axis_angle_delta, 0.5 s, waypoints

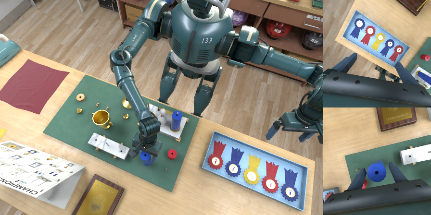R 625 1 134, 31 0 -95, 0 -100 0, 66. L 382 462 295, 20 7 -98, 34 -94 1, 110. Base. Camera 771 136 984, -41 -18 -90, -41 91 1

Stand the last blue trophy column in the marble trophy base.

right position: 0.1 0.0 -0.6; gripper: 2.6
left position: 0.0 0.0 0.0
base: 0.0 0.0 0.0
